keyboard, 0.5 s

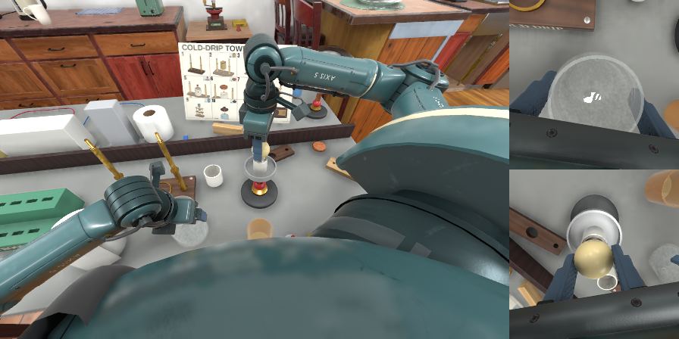R 15 332 348, 1 100 0, -25 1 -97, 44. L -180 445 215, 0 94 33, 100 0 -1, 92. Base. Head -38 50. Camera 539, 0 77 64, 100 0 0

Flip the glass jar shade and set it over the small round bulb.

R> f1 e58 x3 L> x10
